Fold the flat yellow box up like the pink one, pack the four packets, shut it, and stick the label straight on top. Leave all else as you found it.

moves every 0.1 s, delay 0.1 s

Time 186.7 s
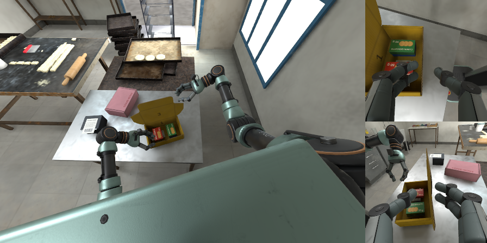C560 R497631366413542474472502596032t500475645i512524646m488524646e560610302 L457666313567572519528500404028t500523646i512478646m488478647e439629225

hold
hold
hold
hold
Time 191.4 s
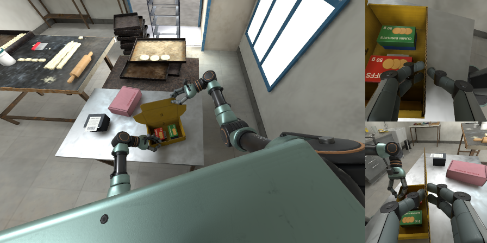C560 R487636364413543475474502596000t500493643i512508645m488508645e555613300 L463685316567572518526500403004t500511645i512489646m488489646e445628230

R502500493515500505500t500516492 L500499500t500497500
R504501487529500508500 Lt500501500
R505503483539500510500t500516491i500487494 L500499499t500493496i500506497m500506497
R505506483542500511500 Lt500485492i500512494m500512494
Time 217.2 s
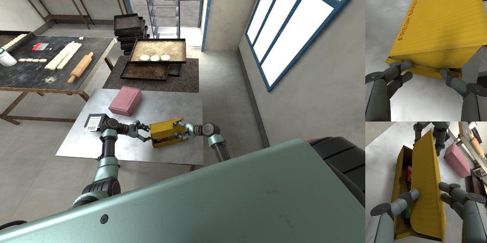C559 R491667332424558529481438576036t500478645i512529646m488534646e557628239 L446680332565574518538489408050t500534646i512467647m488467646e431624247

Rt500502500
R500502501501500500500
R500504500505500501500t500505498i500492498m500494499
R500507499508500502500t500506498m500493499
R501509498508500502500t500506498i500491498m500493499
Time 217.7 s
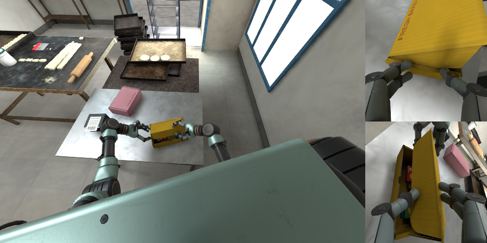C559 R491667332424557530481435574035t500479645i512529646m488533646e557628238 L446680332565574518538489408050t500534646i512467647m488467646e431624247

R502510497505500501500i500489498m500492499 L500508499500499501500
R501510497502500500500t500504499i500488498
Ri500486497m500490498
Ri500487497
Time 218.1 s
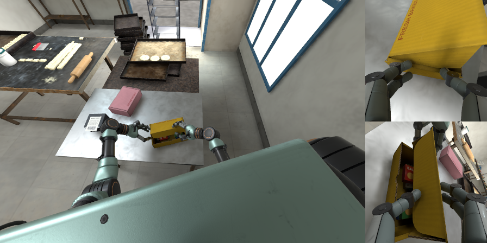C559 R491668332422552536484428568032t500483643i512531647m488534647e558627236 L446680332565574518538489408049t500534645i512467647m488467646e431624247

Lt500496500i500499501
L501507500
L501505500
L501502500
L500499500
L499497500
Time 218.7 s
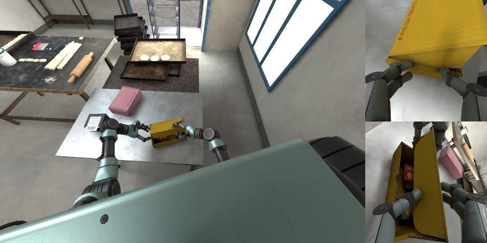C559 R491668332422551536484428567032t500483643i512531646m488534646e558627235 L446680332565574518538490408049t500534646i512467647m488467646e432624247

Rt500501500 L497495500
Rt500503499i500486497m500490498 L495493499
Rt500506499i500492499m500494500 L496495498500500500500t500502500i500501499
Rt500505499i500495500m500497500 Lt500504500
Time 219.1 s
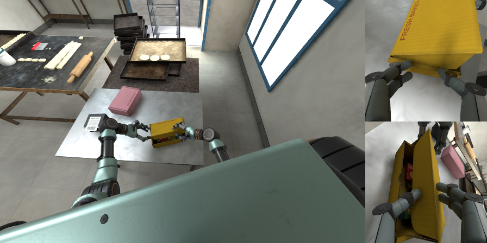C560 R492670330422553535483429568028t500481644i512524645m488529645e558627234 L445679331564574518538490408046t500530646i512465648m488467646e431624245

R501500499t500503499i500497500m500499500 Li500501499
Rt500501500i500498500m500499500
Rt500499500i500499500m500500501
Ri500499500
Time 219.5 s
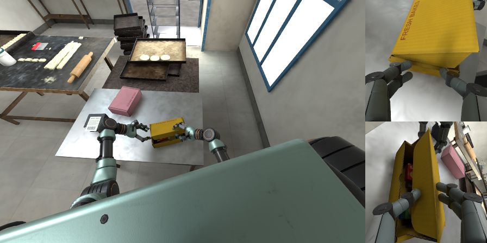C560 R492670330422553535483429568029t500481644i512525646m488529646e558627234 L445678331564574518538490408049t500534645i512467647m488467646e431624245

Rt500499501i500499500m500501500
Rt500499501i500499500
Ri500500499
R500501500498500499500t500501500i500498500m500498500
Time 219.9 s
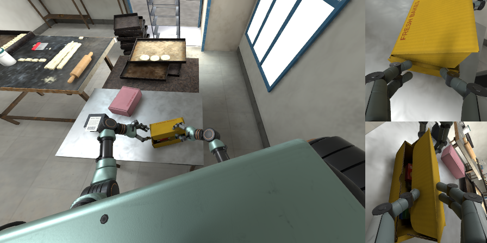C560 R492670330422553535483429569031t500480645i512526647m488531647e558627234 L445678331564574518538490408049t500534645i512467646m488467646e431624245

R500505498490500497500t500505498i500495499m500495499
R501509495481499495500t500504498i500496499m500496499
R502511493475500494500t500501500i500499500m500499500
R502510493476500494500t500498500i500503500m500501500
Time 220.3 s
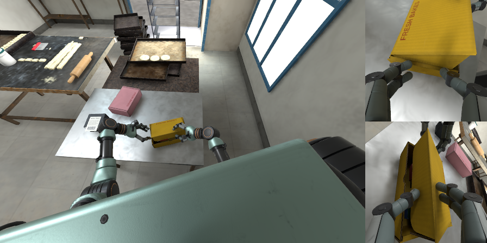C560 R492672329424559527480439577030t500480645i512524646m488531646e558628237 L445678331564574518538490408049t500534645i512467646m488467646e431624245

R501506496486500496500t500497500m500501500
Rt500498500i500502500
hold
R501500498499500500500
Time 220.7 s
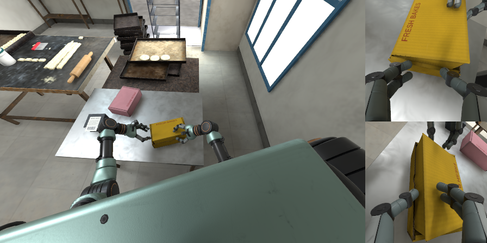C560 R493675327428568514477458588035t500478645i512527646m488534646e557628242 L445678331564574518538490408049t500534645i512467646m488467646e431624245

hold
R500500499
R500502499497500499500t500497500i500503500m500501500
R501506497488500497500
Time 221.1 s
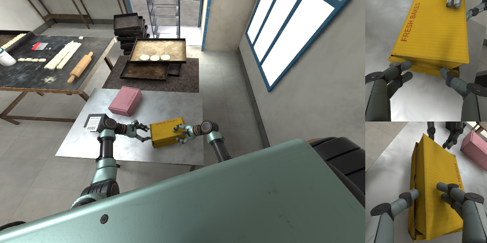C560 R493675327428568513477458588036t500477645i512527646m488535646e557629242 L445678331564574518538490408049t500534645i512467646m488467646e431624245

R501510495483500496500
R501512496490500497500
R501512497499500499500t500494500i500501500m500499500
R501511496504500501500
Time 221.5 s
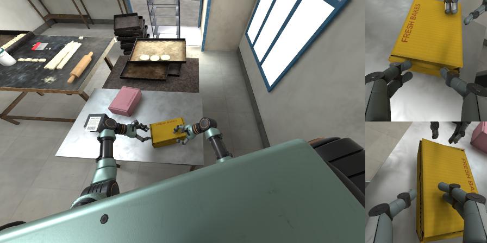C560 R493678325430572503476473593042t500475645i512529646m488538646e556629247 L445678331564574518538489408049t500534645i512467646m488467646e431624245

R501509496504500501500
R501506497503500501500
R500502499m500496500
hold
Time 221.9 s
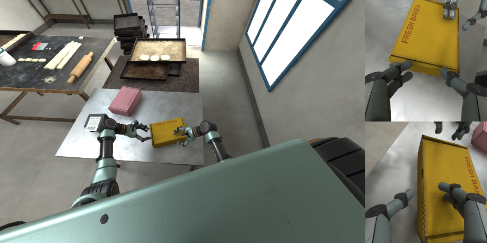C560 R493682325429571507476468592049t500469645i512530646m488540646e556629245 L445678331564574518538490408049t500534645i512467646m488467646e431624245

Rm500495500
R500496499 L500495499
R500484499m500494500 L500481499
R500471500m500494500 L496469499501500501500t500499500i500501500
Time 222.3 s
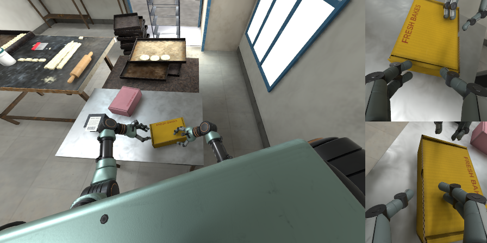C560 R493681325429571507476468592048t500469645i512530646m488538647e556629245 L445678331564574518538490408049t500534645i512467646m488467646e431624245

R500463504499499502500m500495500 L483463499505500504500
R501462509497497505500t500502500i500498500m500495500 L467466498510499509500
R502468518495495510500m500495500 L448476498516498513500t500496500i500503500m500503500
R503476526493492514500t500503500i500498500m500498500 L437486498519498516500i500504500m500504500
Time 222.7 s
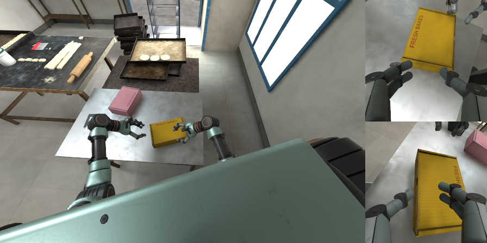C560 R493668326427569504476469592044t500469645i512530646m488532647e558629247 L438665331559577524539498408048t500533645i512468647m488467646e426625241

R505477534491490518500t500500501i500500501m500499500 L431490498520498518500i500503500m500503500
R506473539490489520500t500504500i500496500m500495500 L430490498521497518500t500499500i500501500m500501500
R506474536491490519500t500505500 L432490498521497518500t500498500i500501500m500501500
R504478529493492516500i500495500m500495500 L430490497521497518500t500494498i500504499m500504499
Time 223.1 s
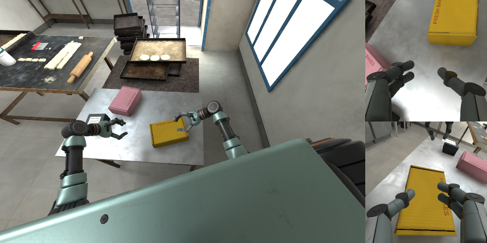C560 R495658339414550487470474592039t500471646i512528647m488528647e566627269 L411660331539579547538532413042t500530646i512471647m488470646e410622227

R502487514496496509500i500498500m500498500 L431490497521498518500t500496500i500505500m500505500
L430491497521498518500t500498500i500502500m500502500
R500499498500500500500i500499500m500499500 L432491497521497518500t500501501
R501500499 L432491498521497518500t500497500i500504500m500504500
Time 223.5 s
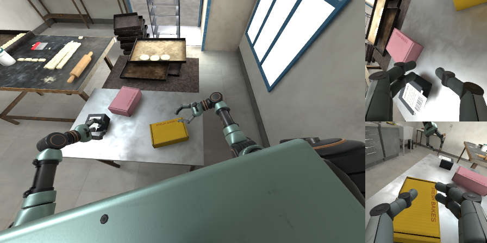C560 R496652346409535477467475591031t500476645i512524646m488524647e566623282 L382656331519569570528564429034t500526645i512474646m488474646e395613214

L439492499519497517500
L445493500517497515500t500496500i500504500m500504500
L450494499515498514500t500499500i500501500m500501500
L453494499514498513500t500496499i500503499m500503499
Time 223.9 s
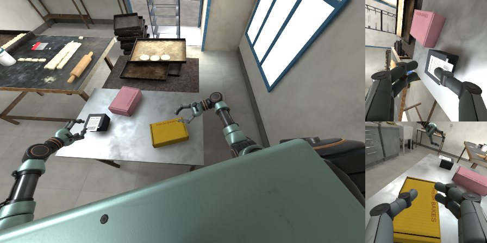C560 R496652347409536477467475591030t500476645i512523646m488523647e565623282 L356653331503551586513585450028t500523645i512478646m488478646e388607210

L467494499511498510500t500499500i500502500m500502500
L485496499t500497500i500502500m500502500
Lt500494498i500505499m500504499
Lt500499500i500501500m500501500
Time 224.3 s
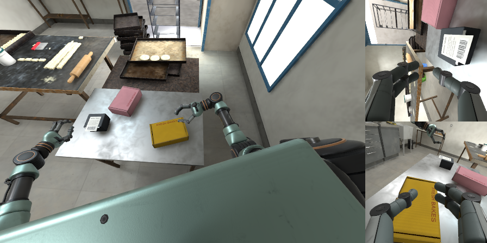C560 R496652346409536477467475591030t500476645i512523646m488523647e566623282 L341651331495537593503593463023t500520645i512480646m488480646e388606213

Lt500503501i500499501m500499501
R501499499
L502499499t500502501
R502498498 L502498499
